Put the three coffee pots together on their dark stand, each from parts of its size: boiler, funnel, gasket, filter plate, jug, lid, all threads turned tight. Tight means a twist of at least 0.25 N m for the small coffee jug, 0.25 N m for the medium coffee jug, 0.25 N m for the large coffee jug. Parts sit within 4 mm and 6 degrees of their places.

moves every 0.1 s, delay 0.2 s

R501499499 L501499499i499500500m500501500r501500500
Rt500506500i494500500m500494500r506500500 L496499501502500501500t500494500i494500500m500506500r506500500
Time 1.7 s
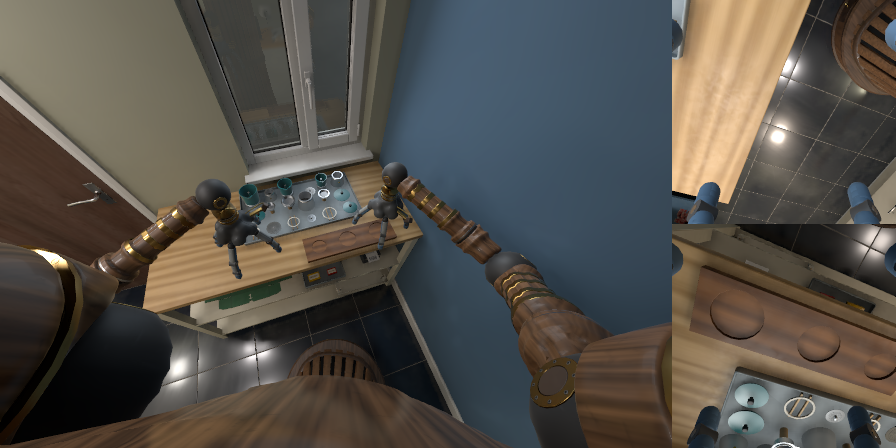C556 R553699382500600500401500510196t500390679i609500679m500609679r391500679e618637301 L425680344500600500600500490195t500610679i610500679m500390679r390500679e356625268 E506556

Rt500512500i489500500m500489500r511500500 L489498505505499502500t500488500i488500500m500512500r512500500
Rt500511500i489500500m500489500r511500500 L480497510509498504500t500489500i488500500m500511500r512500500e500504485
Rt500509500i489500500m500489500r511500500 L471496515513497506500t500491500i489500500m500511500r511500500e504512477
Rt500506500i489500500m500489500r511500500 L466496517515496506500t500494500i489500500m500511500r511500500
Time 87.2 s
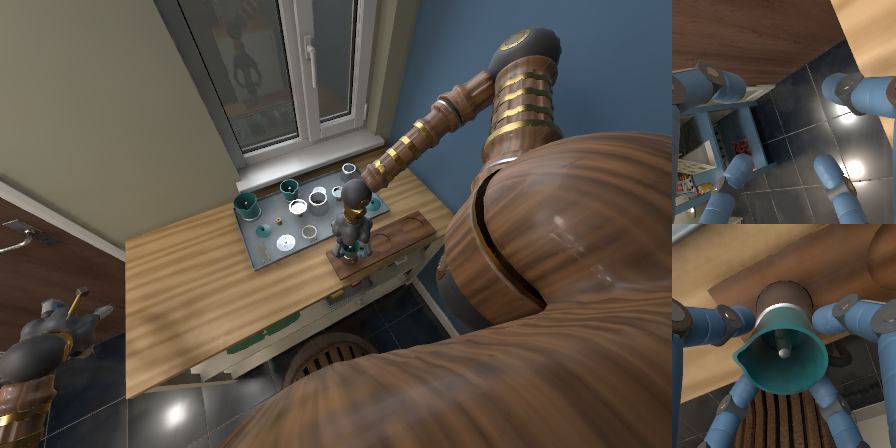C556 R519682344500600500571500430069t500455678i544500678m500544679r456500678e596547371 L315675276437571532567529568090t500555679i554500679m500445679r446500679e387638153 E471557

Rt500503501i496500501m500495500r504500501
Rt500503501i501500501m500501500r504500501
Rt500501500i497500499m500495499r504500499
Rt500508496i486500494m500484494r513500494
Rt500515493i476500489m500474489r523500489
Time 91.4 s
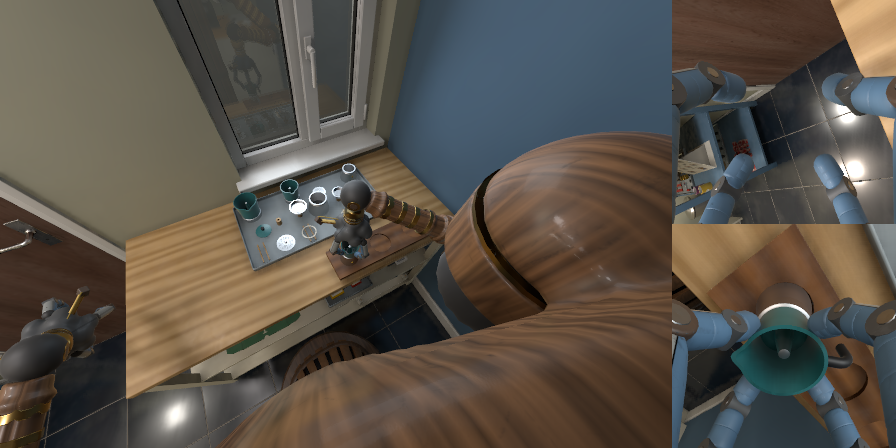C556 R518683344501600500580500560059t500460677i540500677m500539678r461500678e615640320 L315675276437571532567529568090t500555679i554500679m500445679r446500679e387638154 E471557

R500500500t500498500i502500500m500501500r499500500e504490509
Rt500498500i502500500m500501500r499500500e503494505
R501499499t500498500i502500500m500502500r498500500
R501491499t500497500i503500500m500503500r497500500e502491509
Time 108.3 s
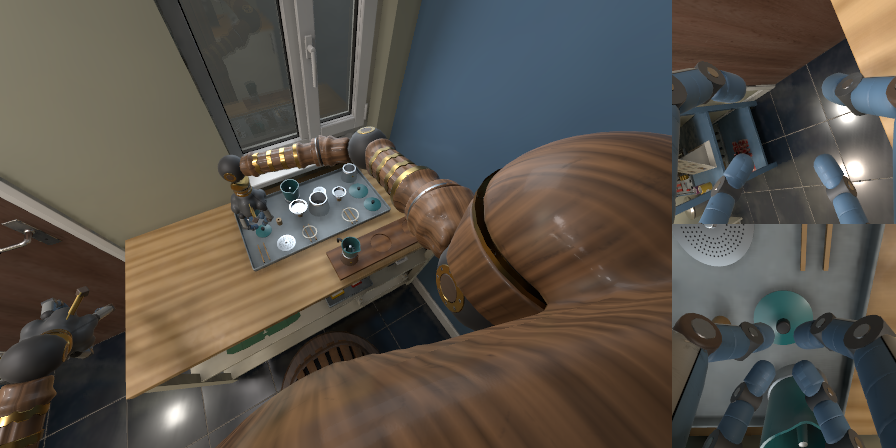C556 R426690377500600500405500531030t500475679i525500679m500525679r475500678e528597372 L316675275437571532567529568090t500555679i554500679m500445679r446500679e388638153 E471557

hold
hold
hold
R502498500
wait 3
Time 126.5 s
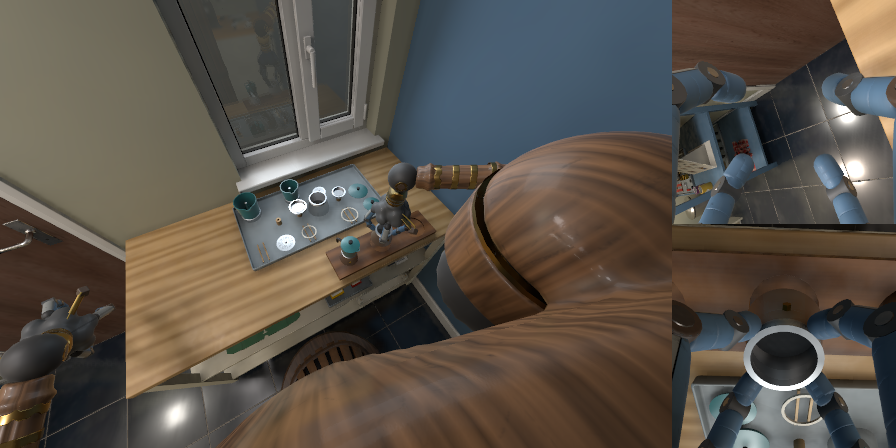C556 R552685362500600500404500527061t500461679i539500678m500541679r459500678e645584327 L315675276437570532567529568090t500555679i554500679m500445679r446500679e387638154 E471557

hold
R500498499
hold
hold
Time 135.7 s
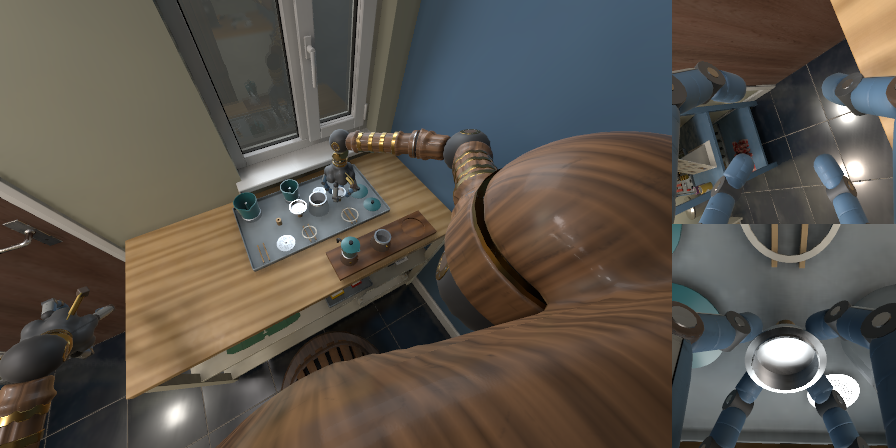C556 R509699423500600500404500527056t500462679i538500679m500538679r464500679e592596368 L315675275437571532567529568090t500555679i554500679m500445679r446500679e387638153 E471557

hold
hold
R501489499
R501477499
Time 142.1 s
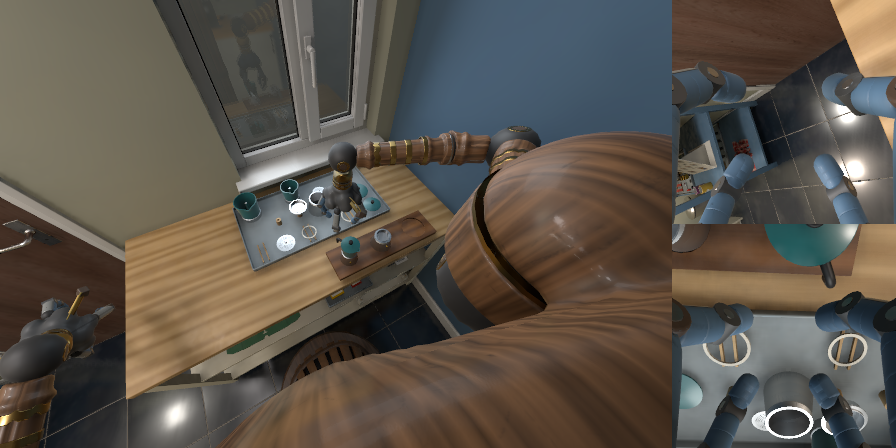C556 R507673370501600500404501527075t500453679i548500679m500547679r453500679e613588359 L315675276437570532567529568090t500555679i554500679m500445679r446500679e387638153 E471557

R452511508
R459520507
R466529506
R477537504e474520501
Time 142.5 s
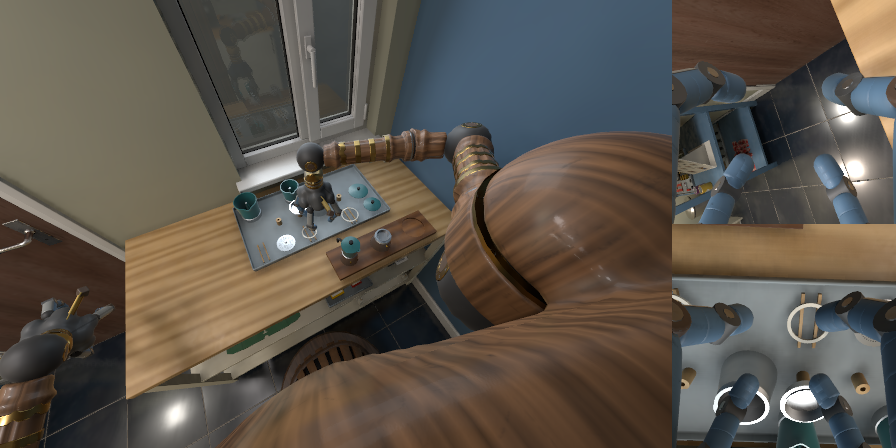C556 R486677374501600500404501527075t500453679i548500679m500547679r453500679e591592369 L315675275437571532567529568090t500555679i554500679m500445679r446500679e388638153 E471557

R487540502e483521497
R495533501e491517496
R500522500
R503511500
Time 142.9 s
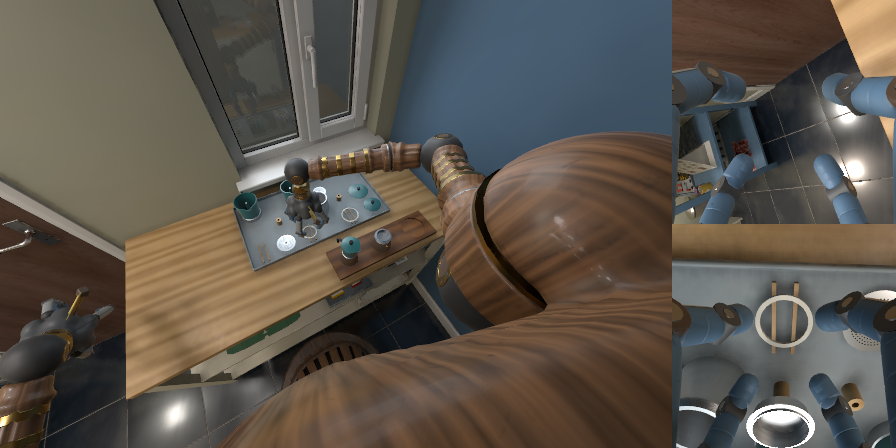C556 R476693375501600499404501527075t500453679i548500679m500547679r453500679e578601371 L315675275437571532567529568090t500555679i554500679m500445679r446500679e388638153 E471557

hold
hold
hold
hold
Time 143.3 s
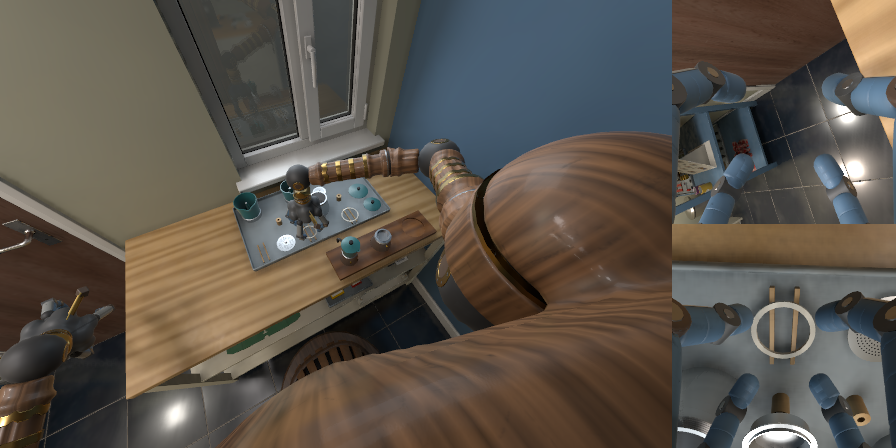C556 R476698375500600500404500527075t500453679i548500679m500547679r453500679e578604370 L315675275437571532567529568090t500555679i554500679m500445679r446500679e388638153 E471557

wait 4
R502507500
R502514500
R502517499
R502517500
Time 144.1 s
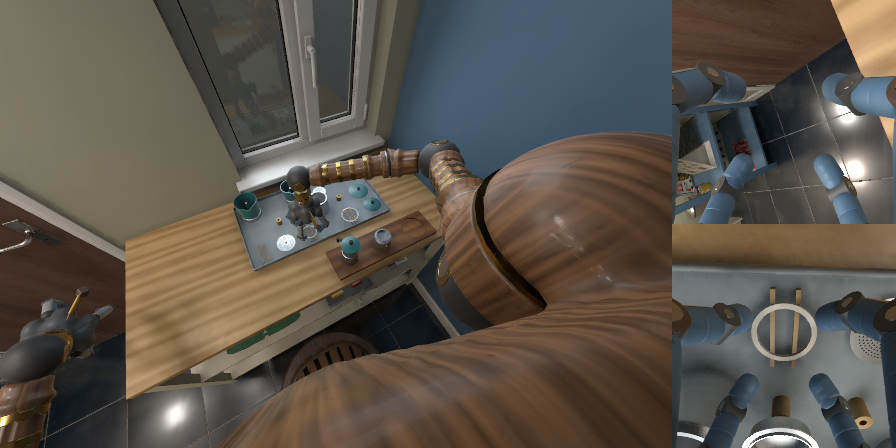C556 R476700376500600500404500527075t500453679i548500679m500547679r453500679e578605369 L315675275437571532567529568090t500555679i554500679m500445679r446500679e388638153 E471557

R501515499
R501511499
R501506500
hold
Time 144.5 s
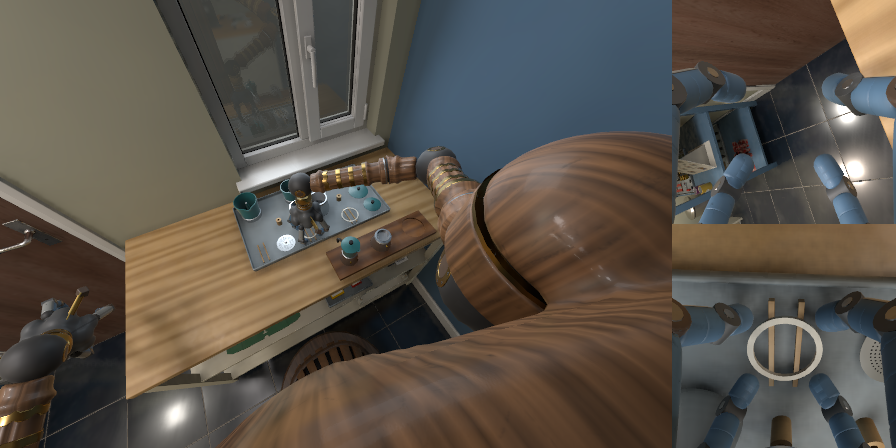C556 R476707375500600500404500527075t500453679i548500679m500547679r453500679e577609367 L315675275437571532567529568090t500555679i554500679m500445679r446500679e388638153 E471557

Ri499500500
hold
Rt500503500i497500500m500498500r503500500
Rt500505500i495500500m500495500r505500500
Rt500505500
Rt500501500i499500500m500499500r501500500
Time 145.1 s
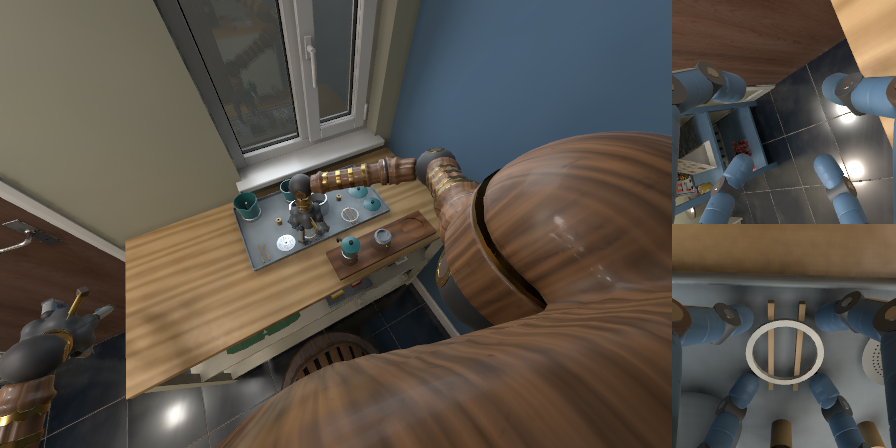C556 R476708376500600500404500527074t500453679i547500679m500547679r453500679e577610367 L315675275437571532567529568090t500555679i554500679m500445679r446500679e388638153 E471557

Rt500501500i498500500m500499500r502500500
Rm500499500
hold
Rt500501500
Rm500499500
Ri499500500
Ri498500500r501500500
R501499499
R501489499t500501500e500492504
R502477499e502486506
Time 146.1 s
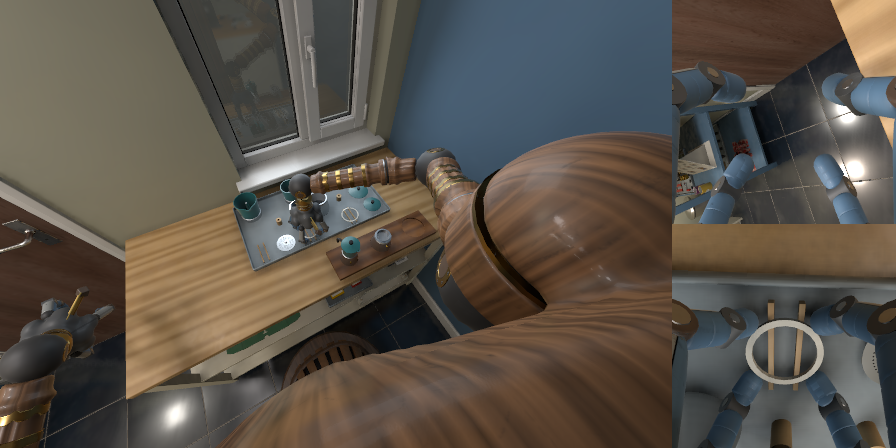C556 R476708376500600500404500527065t500458679i543500679m500543679r458500679e577610367 L315675275437571532567529568090t500555679i554500679m500445679r446500679e388638153 E471557

R504463499e506482506
R507454498e511478506
R517452497e518476504
R526456495e527477500
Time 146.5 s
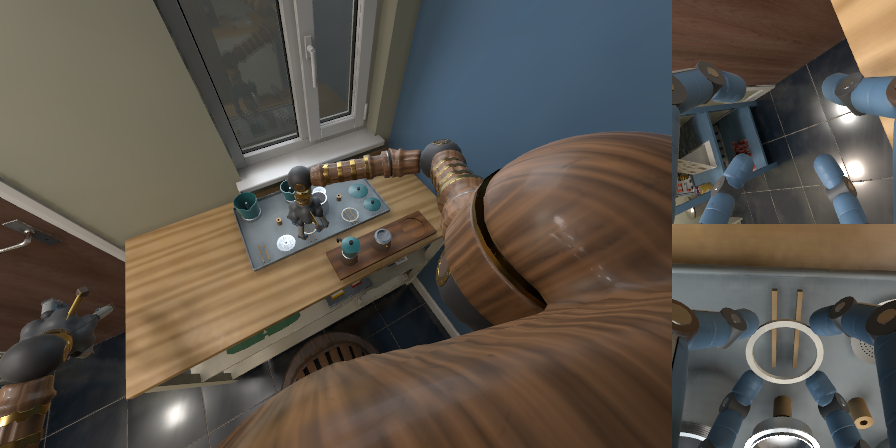C556 R477696375500600501404500527064t500458679i542500679m500542679r458500679e579604369 L315675275437571532567529568090t500555679i554500679m500445679r446500679e388638153 E471557

R537464494e535480495
R544473493e542482490
R549482491i500500499
R552487490
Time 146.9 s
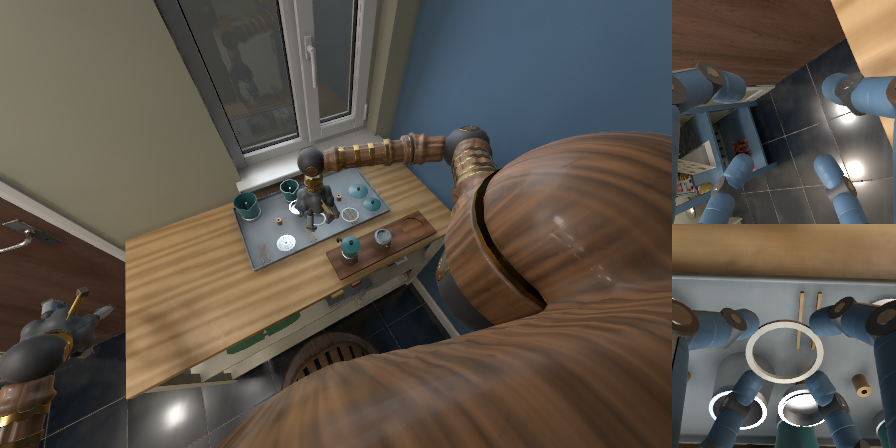C556 R490678373500600501404499527064t500459679i542500679m500542679r459500679e591594369 L315675275437571532567529568090t500555679i554500679m500445679r446500679e388638153 E471557

R553490490
R552491491e545486474
R552491491e545484471
R552491490e545484467
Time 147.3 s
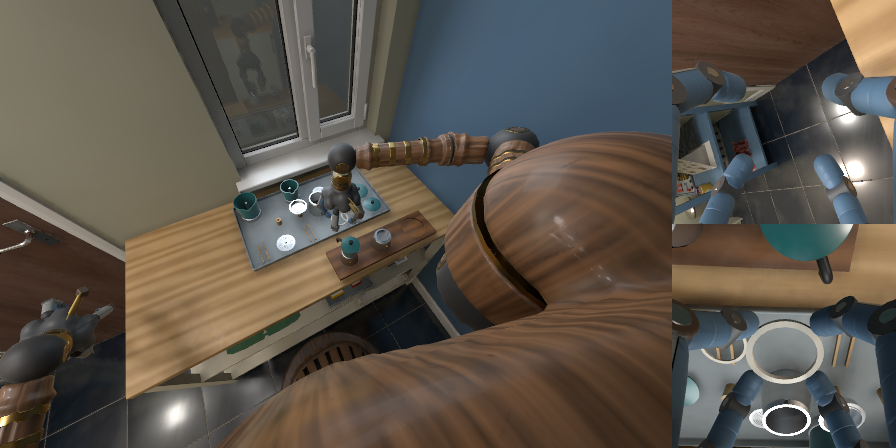C556 R512673369499600501404499527064t500459679i542500678m500542679r459500679e612589360 L315675275437570532567529568090t500555679i554500679m500445679r446500679e387638153 E471557

R551492490e543485464
R551494490e539485462
R547501491i499500500e533490463
R540509493e526495467
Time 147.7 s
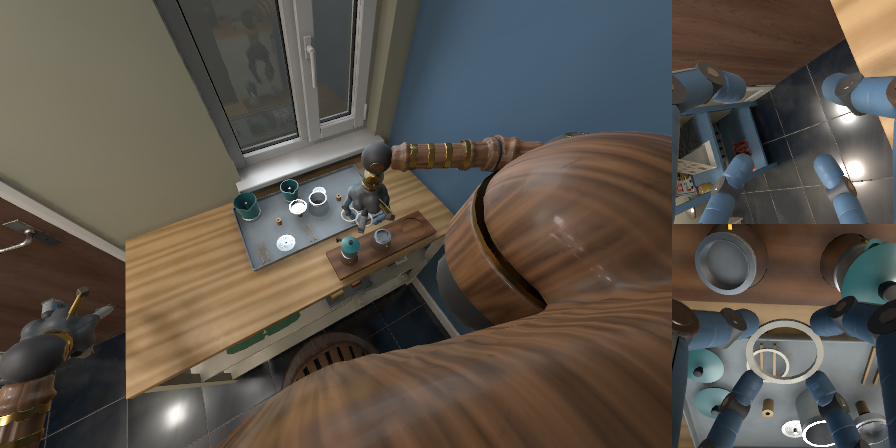C556 R534669365499600501404499527064t500458679i543500678m500542679r458500679e633582344 L315675276437570532567529568090t500555679i554500679m500445679r446500679e387638153 E471557

R529518494e517501476
R520523496
R512526497
R507527498
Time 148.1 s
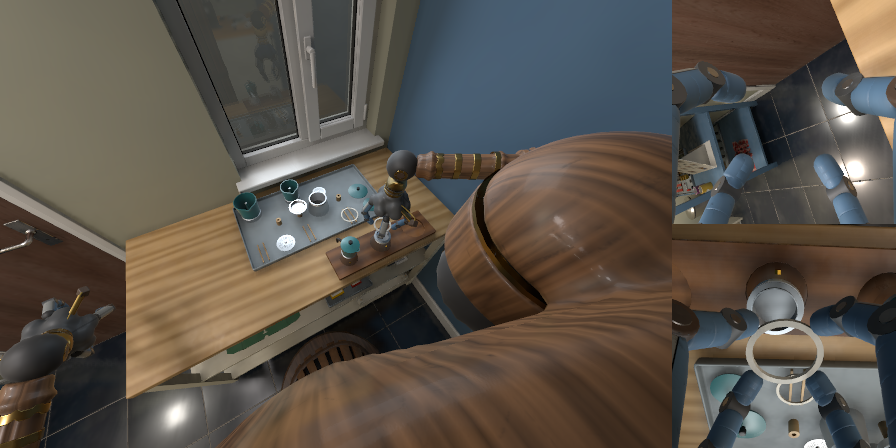C556 R550675363499600500404499527064t500458679i543500678m500542679r458500679e645580329 L315675276437570532567529568090t500555679i554500679m500445679r446500679e387638154 E471557

R503525498
R501520499
R500510499
R500502499
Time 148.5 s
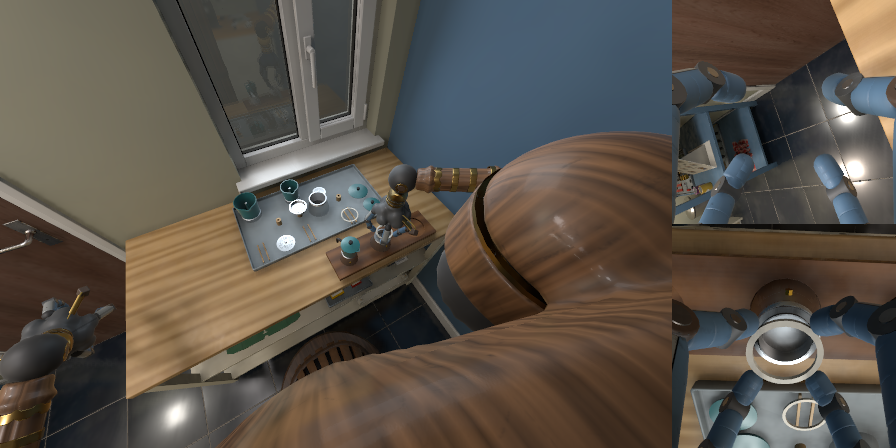C556 R553687362500600500404500527064t500458679i542500678m500542679r458500679e646586326 L315675276437571532567529568090t500555679i554500679m500445679r446500679e387638153 E471557

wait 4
R500499499
hold
hold
R498501500496500498500
R497504501493500496500
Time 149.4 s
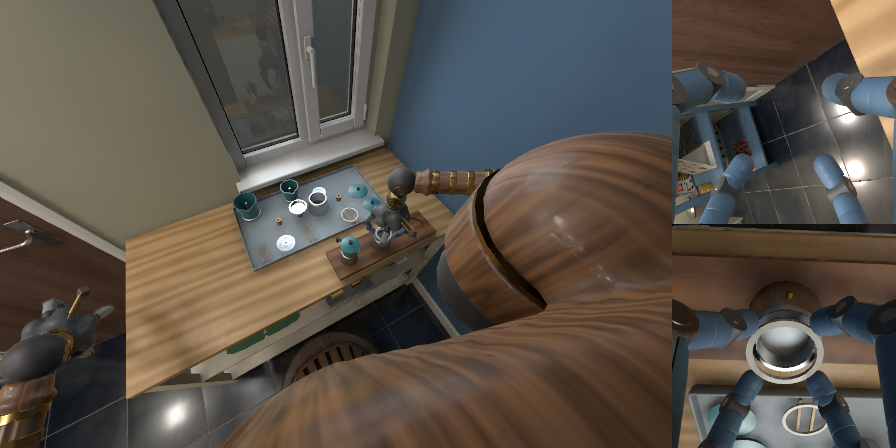C556 R553688362500600500404500527064t500459679i543500678m500542679r458500679e645587326 L315675276437570532567529568090t500555679i554500679m500445679r446500679e387638153 E471557

R498505501494500497500
R500504500497500498500
R502502497
R503501496
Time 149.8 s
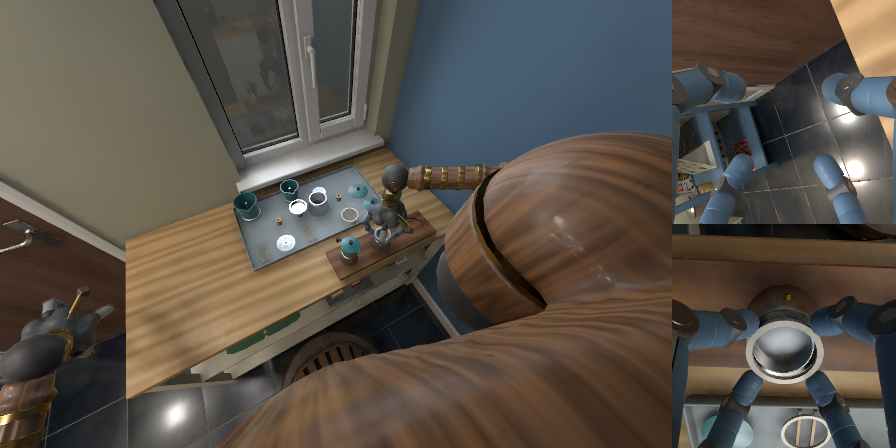C556 R552690362504600492404506527064t500458679i543500678m500542679r458500679e642588331 L315675276437571532567529568090t500555679i554500679m500445679r446500679e387638153 E471557

R502501496502500501500
R501502497505500503500
R500502499506500504500
R500501499505500503500
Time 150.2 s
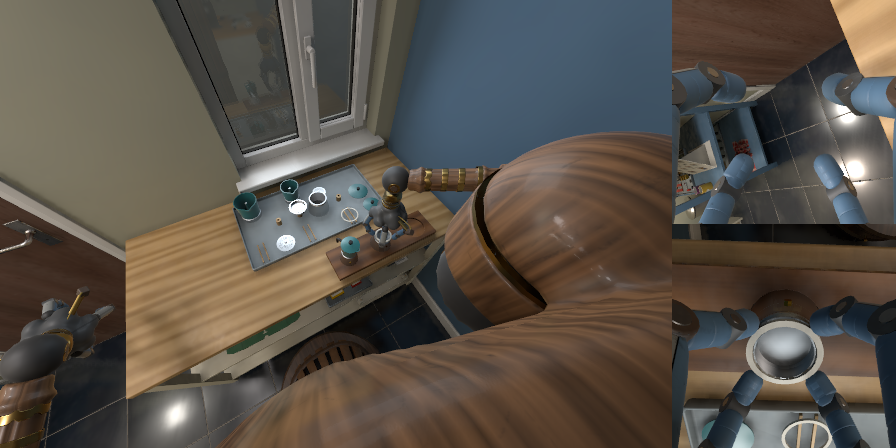C556 R553691362503600495404504527064t500458679i542500678m500542679r458500679e643589329 L315675276437570532567529568090t500555679i554500679m500445679r446500679e387638153 E471557

hold
hold
hold
R500501499
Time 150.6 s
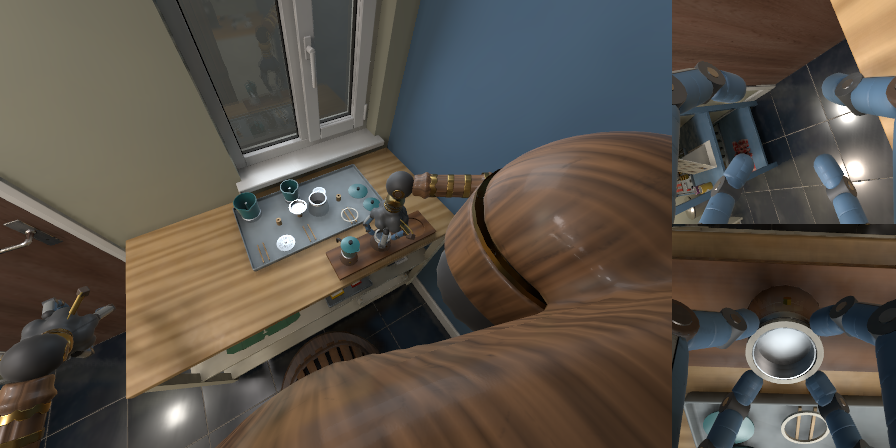C556 R552692362500600500404500527064t500458679i542500678m500542679r458500679e645590326 L315675276437570532567529568090t500555679i554500679m500445679r446500679e387638154 E471557

Ri499500500
R501499499t500499500i501500500m500501500r499500500
R501498499t500498500i502500500m500502500r498500500
R500496499t500497500i503500500m500503500r497500500
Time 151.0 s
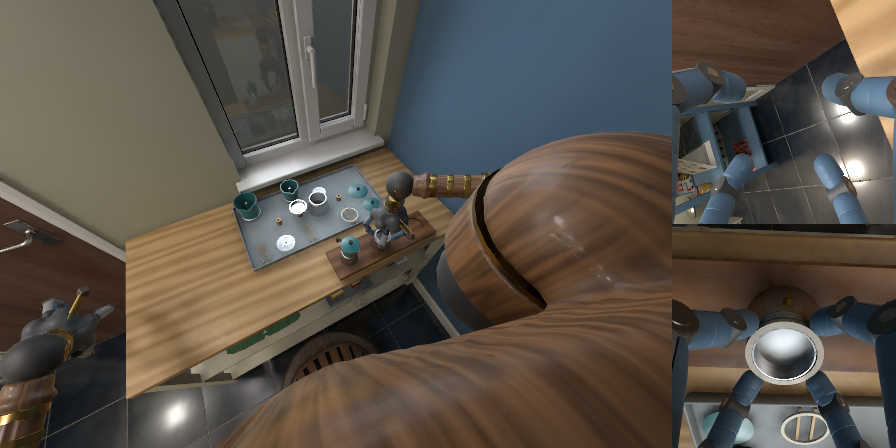C556 R552692362500600500404500527064t500458679i542500678m500542679r458500679e645590326 L315675276437570532567529568090t500555679i554500679m500445679r446500679e387638153 E471557

R500493499t500495500i505500500m500505500r495500500
R500491499i504500500m500504500
R500491499i502500500
hold
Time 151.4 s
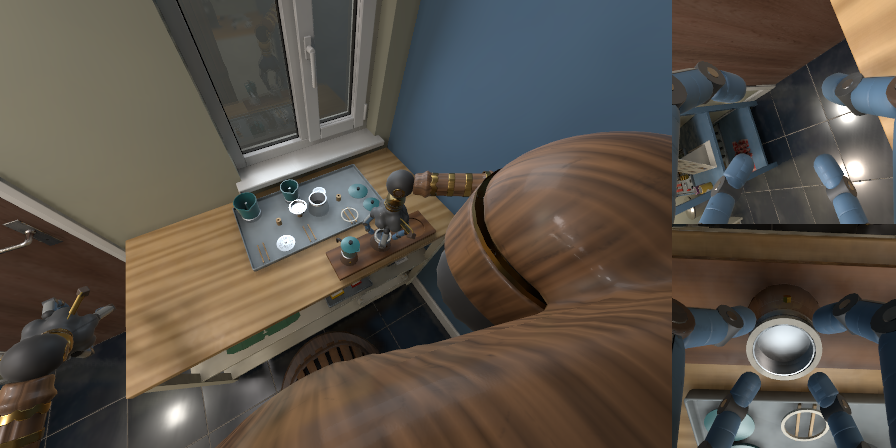C556 R553690362500600500404500527073t500454679i546500678m500546679r455500679e645589326 L315675276437570532567529568090t500555679i554500679m500445679r446500679e387638153 E471557

Rr499500500
hold
hold
R499488501t500506500i495500501m500494500r506500500
R497478503t500512500i490500501m500489500r512500500
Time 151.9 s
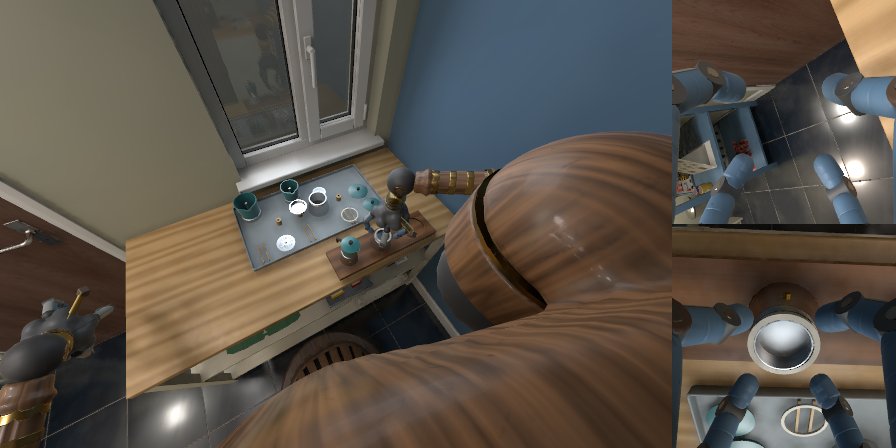C556 R552688362500600500404500527076t500453679i548500678m500548679r452500679e645588326 L315675276437570532567529568090t500555679i554500679m500445679r446500679e387638153 E471557

R492476508500501500500t500513500i488500500m500488500r512500500
R485481516500503500500t500513500i487500500m500487500r513500500e489493520
R476488526500505500500t500513500i487500500m500487500r513500500e479500530
R469495533500505500500t500511500i487500500m500487500r513500500e472506535
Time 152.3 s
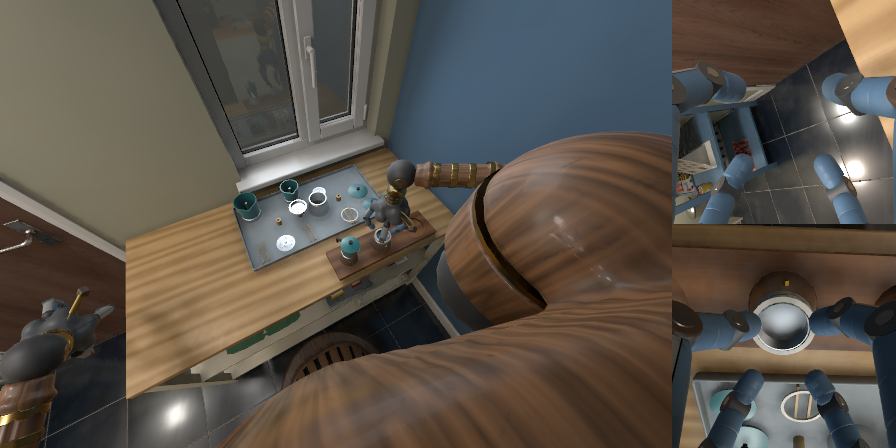C556 R550680365500600500404500528053t500465679i538500679m500538679r463500679e643583331 L315675276437570532567529568090t500555679i554500679m500445679r446500679e387638154 E471557

R465498537500506500500t500506499i493500499m500494499r507500499e467508537
R464499537501506500500t500503499i493500499m500494499r506500499e466508535
R465499537501506500500t500504498i494500497m500495497r506500497e465506533
R465498537501506501500t500501500i498500500m500498500r502500500
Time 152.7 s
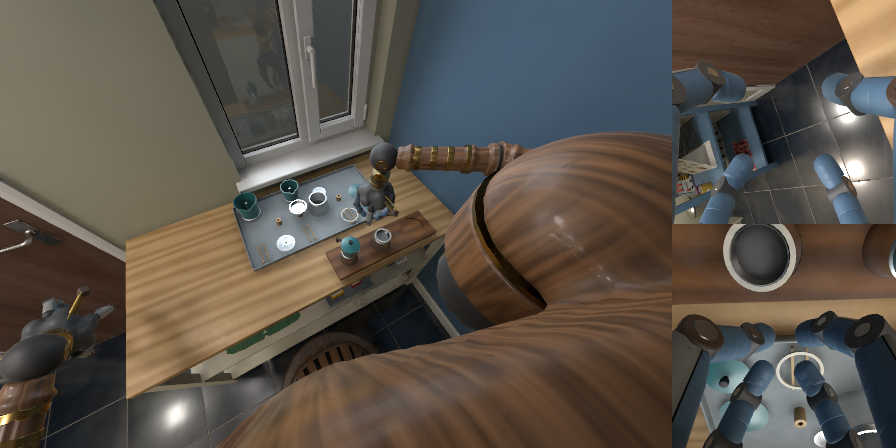C556 R536678380500600499407501536029t500477679i525500679m500525679r475500679e629586346 L315675276437571532567529568090t500555679i554500679m500445679r446500679e387638153 E471557

R464498537501506501500t500501500i497500499m500497499r503500499
R465499537501505500500t500504498i493500497m500493497r507500497
R465499538501505500500t500499500i500501500m500501500r501500500e459502526
R465499538501506500500t500499501i502500502m500502502r497500502e459500524
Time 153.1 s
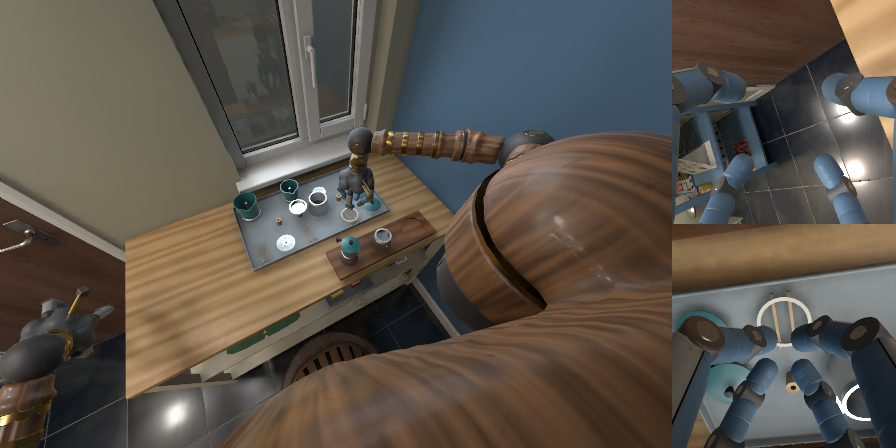C556 R522677395500600499410500544024t500478678i522500678m500522678r479500678e617588356 L315675275437570532567529568090t500555679i554500679m500445679r446500679e387638153 E471557

R465499538502506500500t500497502e457501522
R465499537502506501500i502500501r497500501e456501520
R465499537501506501500e454501518
R466500537501506500500e452500516
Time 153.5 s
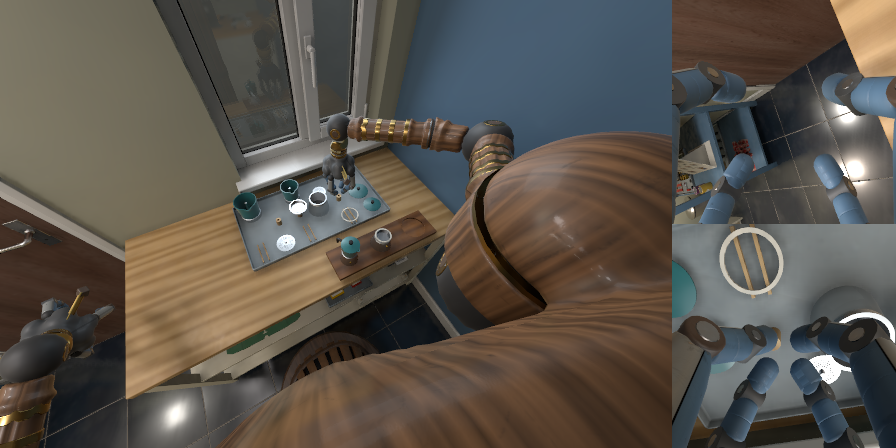C556 R504677414500600499415501552025t500478679i522500679m500522679r478500679e593589369 L315675275437571532567529568090t500555679i554500679m500445679r446500679e387638153 E471557

R469507534502506500500
R474516529502506500500
R482526521
R489532514
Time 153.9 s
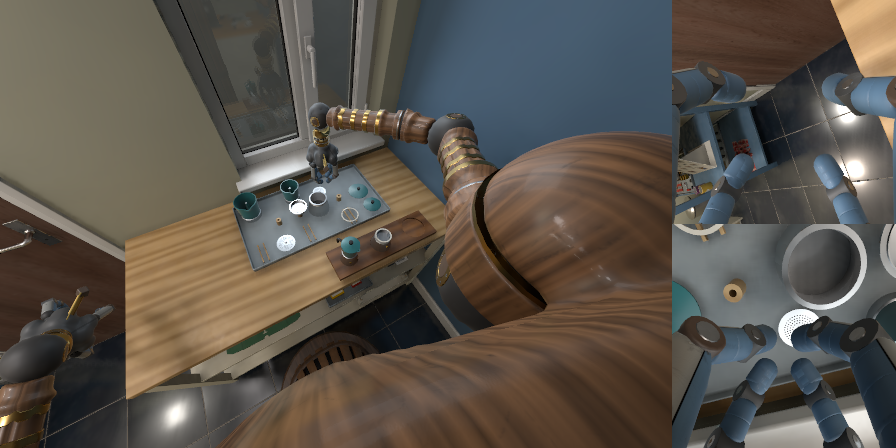C556 R489680430501600499420501560025t500478679i522500679m500522679r478500679e573591375 L315675275437571532567529568090t500555679i554500679m500445679r446500679e388638153 E471557

R496530507e483514498
R500522502e491509498
R502511500e496506498
Re498503499
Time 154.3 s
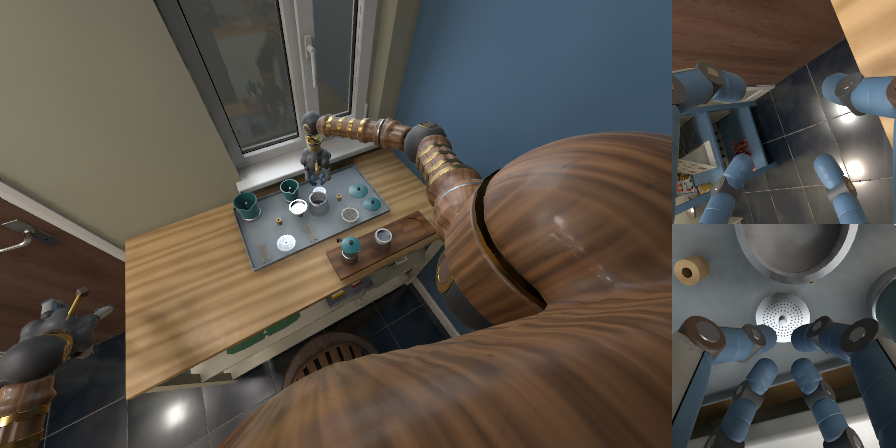C556 R484692435501600499421501562025t500478679i522500679m500522679r478500679e565596374 L316675275437571532567529568090t500555679i554500679m500445679r446500679e388638152 E471557

R502500500
R502500499
hold
hold
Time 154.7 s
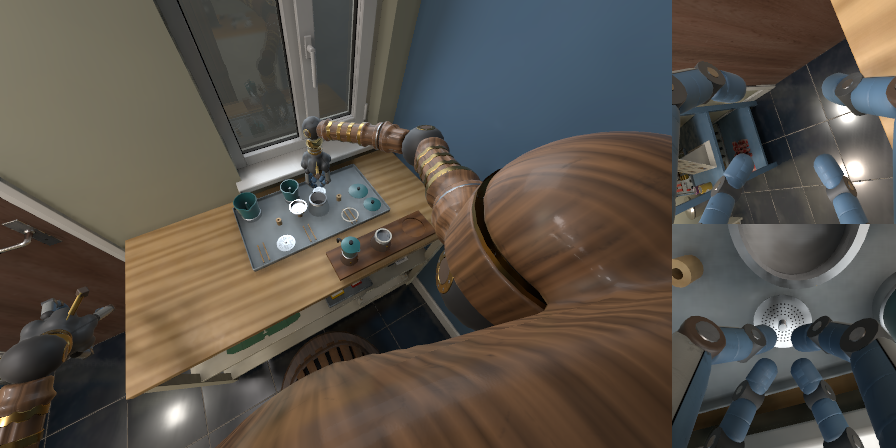C556 R484694435500600500421500562025t500478679i522500679m500522679r478500679e565597374 L315675275437571532567529568090t500555679i554500679m500445679r446500679e388638152 E471557

hold
R502499499
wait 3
R501508499
R501516499
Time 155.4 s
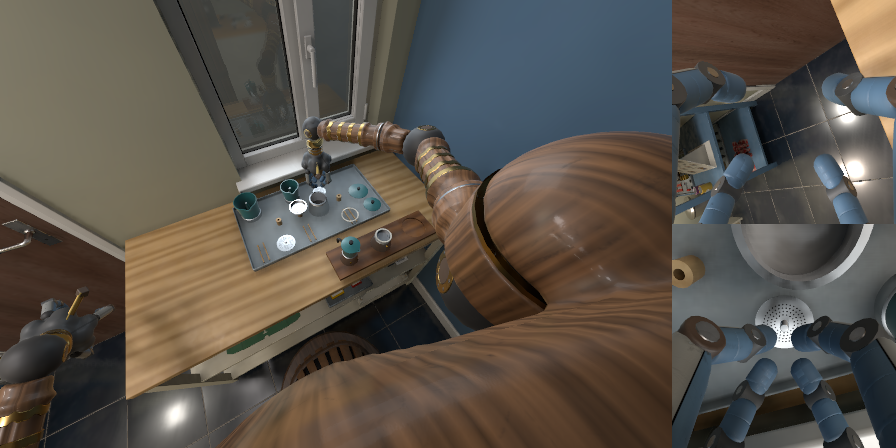C556 R485694435500600500421500562025t500478679i522500679m500522679r478500679e566597374 L315675275437571532567529568090t500555679i554500679m500445679r446500679e388638152 E471557

R501522499
R501523500e490510497
R501520500
R501514500
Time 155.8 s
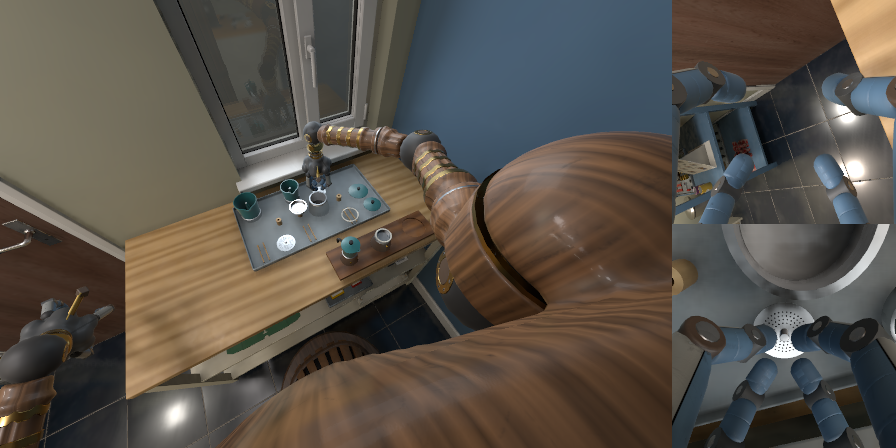C556 R485700435500600500421500562025t500478679i522500679m500522679r478500679e564601373 L315675275437571532567529568090t500555679i554500679m500445679r446500679e388638152 E471557

R501507499
hold
hold
hold
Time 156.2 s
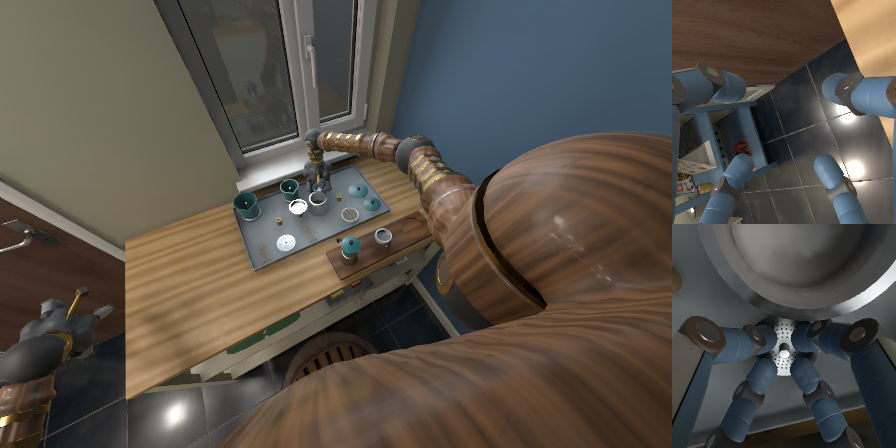C556 R485707436500600500421500562023t500478679i522500679m500521679r478500679e561603372 L315675275437571532567529568090t500555679i554500679m500445679r446500679e388638153 E471557

Rt500502500i498500500m500498500r502500500
Rt500504500i496500500m500496500r504500500
Rt500504500m500496500
Rt500504500i496500500m500496500r505500500
Rt500504500i496500500m500496500r504500500
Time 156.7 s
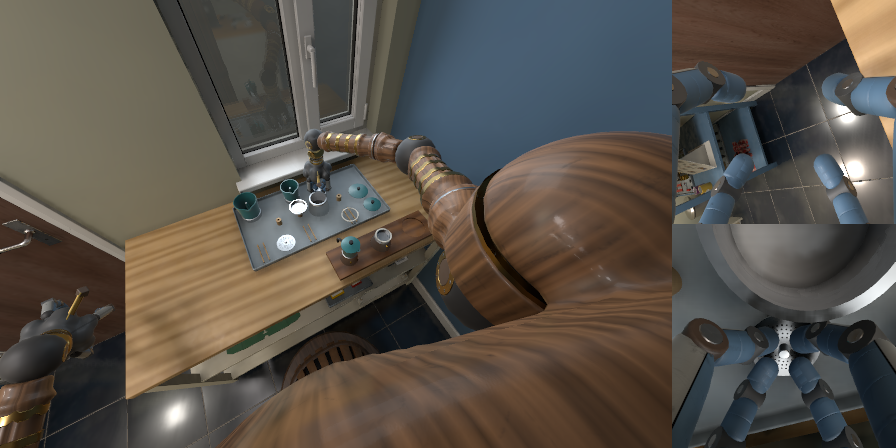C556 R485707436500600500421500562017t500482678i519500678m500518679r481500679e561603372 L315675275437571532567529568090t500555679i554500679m500445679r446500679e388638153 E471557

Rt500504500i496500500m500496500r504500500
Rt500504500i496500500m500496500r504500500
Rt500504500i496500500m500496500r504500500
Rt500499500i496500500m500501500r504500500
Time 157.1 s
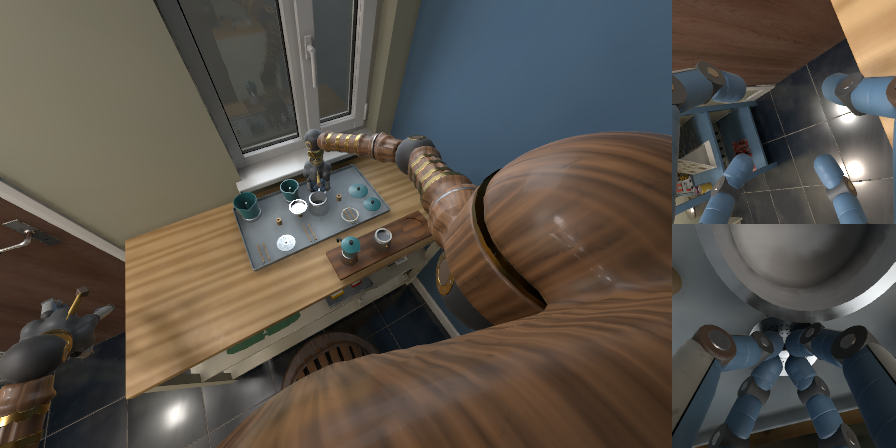C556 R485707436500600500421500562009t500486679i515500678m500514679r485500679e561603372 L315675275437571532567529568090t500555679i554500679m500445679r446500679e388638153 E471557

Rt500501499i498500499m500498499r502500499
Rt500504497i494500496m500494496r506500496
Rt500506497i493500495m500492496r507500495
hold
Ri494500497r506500497
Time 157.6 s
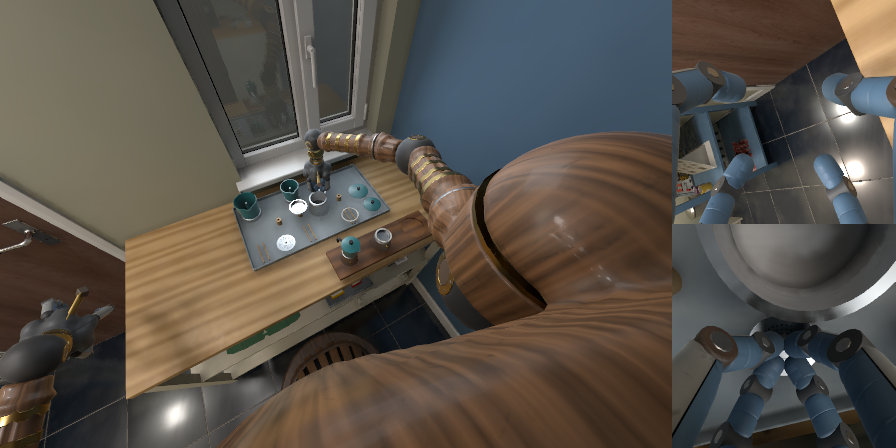C556 R485707436500600500421500562006t500487678i513500678m500513678r487500678e561603372 L315675275437571532567529568090t500555679i554500679m500445679r446500679e388638153 E471557

Rt500504498
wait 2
R501491499
R501478499
R502463500e508481506
R502454498e510476507
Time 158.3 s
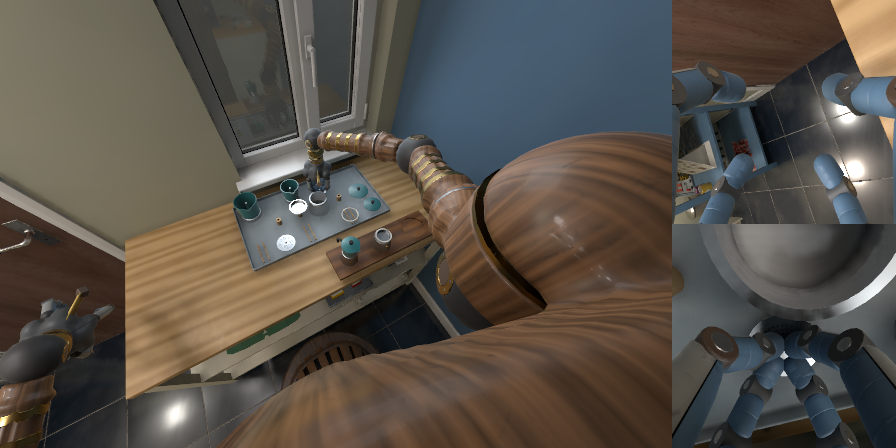C556 R485703435500600500421500562006t500487678i513500678m500513678r487500678e563602373 L315675275437571532567529568090t500555679i554500679m500445679r446500679e388638152 E471557

R505449495e515476505
R509451491e519478503
R516459484499499500500e526481500
R522467477499497500500e531486497
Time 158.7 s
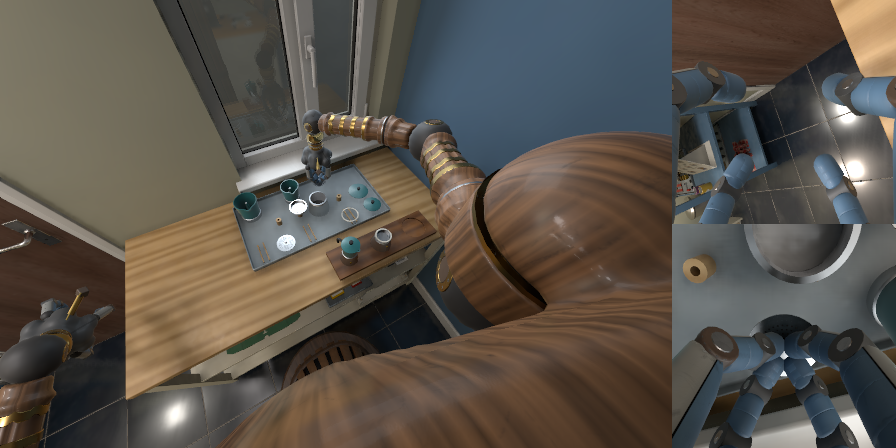C556 R487682433500600501421500562006t500487678i513500678m500513678r487500678e572591375 L315675275437570532567529568090t500555679i554500679m500445679r446500679e388638152 E471557

R529477470499495500500e539490492
R533487464499493500500e542495488
R536495462499493500500e542499485
R536499461499494500500e541500483
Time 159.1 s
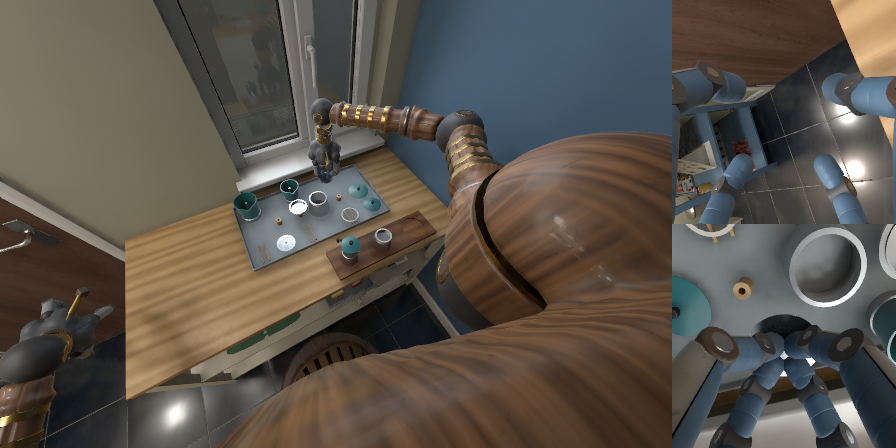C556 R496672423500600501418499557006t500487678i513500678m500513678r487500678e585586373 L315675275437571532567529568090t500555679i554500679m500445679r446500679e388638152 E471557

R536501461498494500500e540501481
R536501462498494500500e537501480
R536501461499495500500e537499478
R536500461499494500500
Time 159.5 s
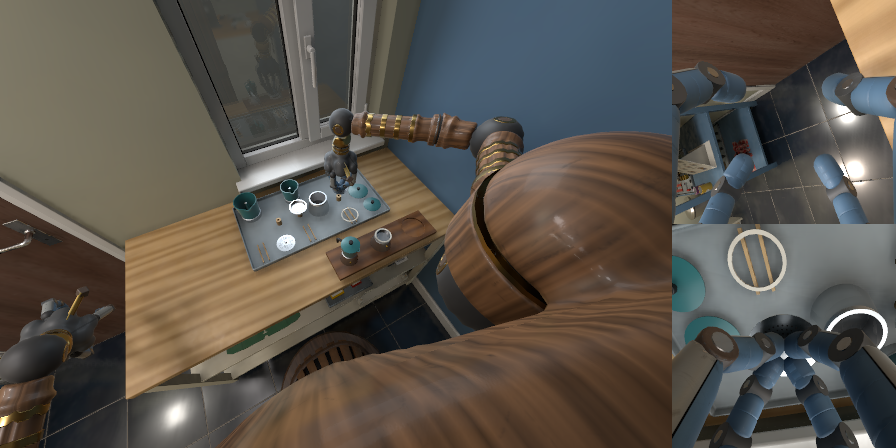C556 R513671404500600501412499548006t500487678i513500678m500513678r487500678e609586363 L315675275437570532567529568090t500555679i554500679m500445679r446500679e387638153 E471557

R536501461499494499500
R536501461499494499500
R536501461499494500500e533495471
R535500462499494500500e534492469
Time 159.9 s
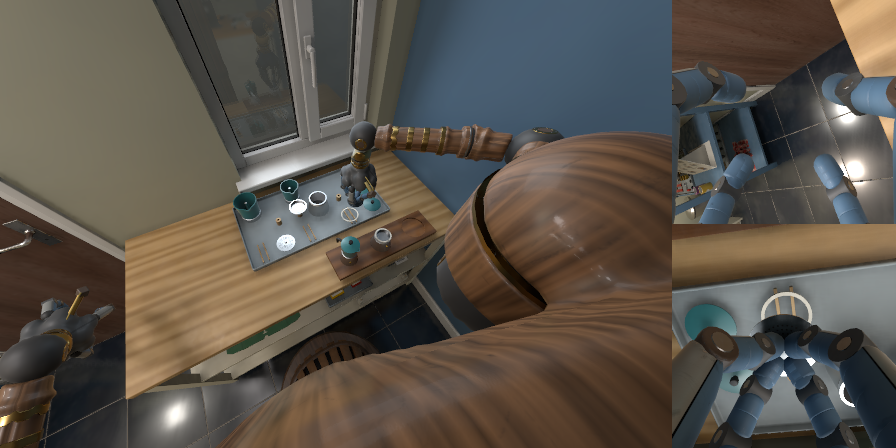C556 R527672390500600501409499541006t500487678i513500678m500513678r487500678e621585354 L315675275437570532567529568090t500555679i554500679m500445679r446500679e387638153 E471557

R535500461499494499500e531494468
R534501462499495499500e531493466
R531505467499495500500
R525510472499495500500
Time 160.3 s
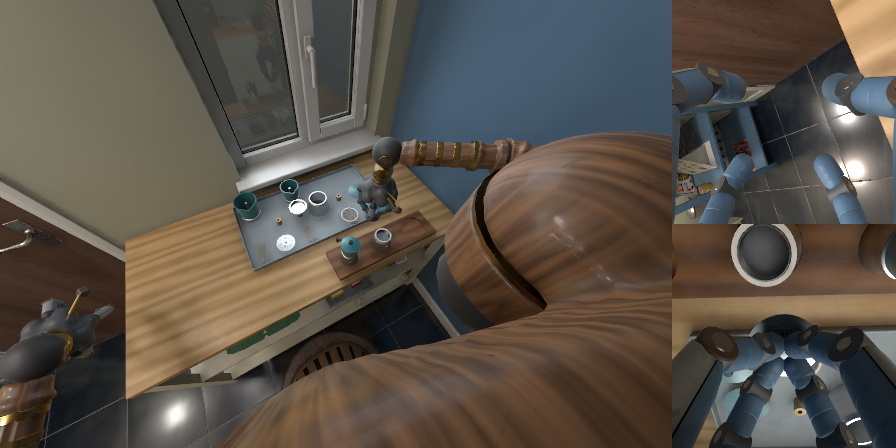C556 R542672373500600501405499532006t500487678i513500678m500513678r487500678e637583339 L315675276437570532567529568090t500555679i554500679m500445679r446500679e387638153 E471557

R517517481
R510522488
R505523494
R502519498
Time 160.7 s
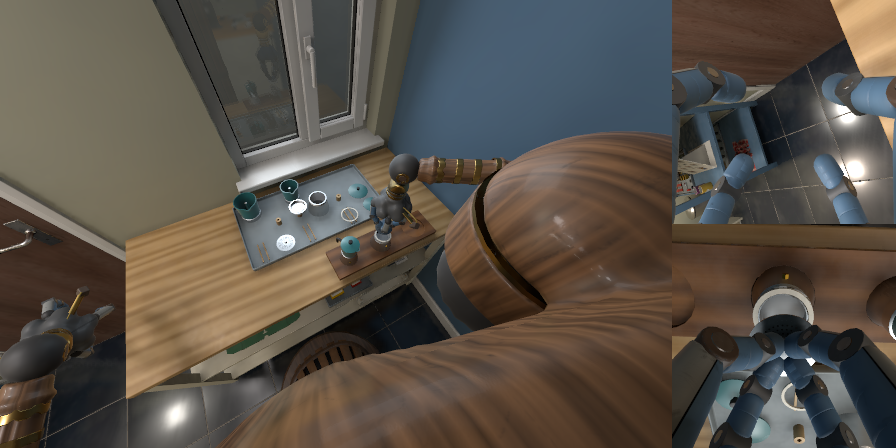C556 R552679362499600501404499527006t500487678i513500678m500513678r487500678e647584325 L315675276437570532567529568090t500555679i554500679m500445679r446500679e387638154 E471557

R501510499
hold
hold
hold
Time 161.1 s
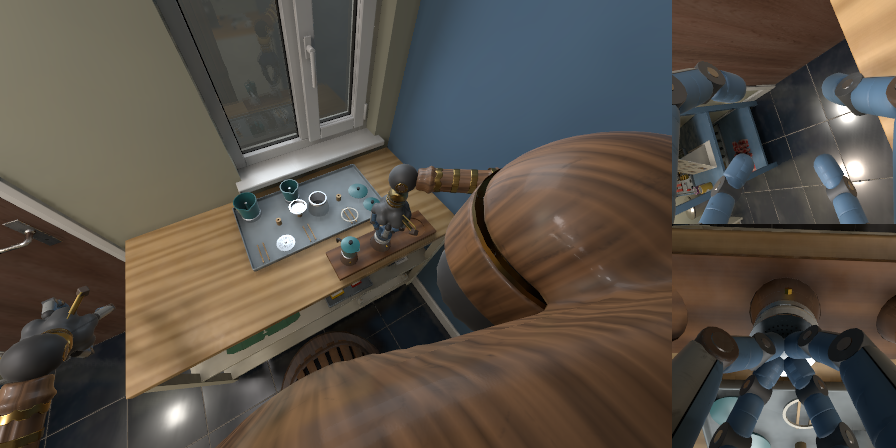C556 R553685362500600500404500527006t500487678i513500678m500513678r487500678e646587324 L315675276437571532567529568090t500555679i554500679m500445679r446500679e387638153 E471557

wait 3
R499499499
hold
hold
R500500499
